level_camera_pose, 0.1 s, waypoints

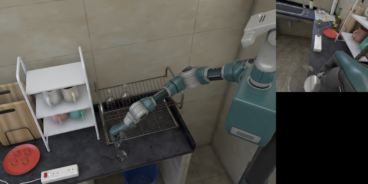R -121 1106 746, -2 92 -38, -100 1 9, 0, tips 7 48 120, 18 44 123, 6 45 63, -10 43 56, -22 42 51. Camera 1275, -1 70 72, 100 2 0
R470777437498592462400501509000t500500500i500500500m500500500r500500500l500500500

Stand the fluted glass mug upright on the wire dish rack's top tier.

R470754437493591458404506528000t518533480i507469478
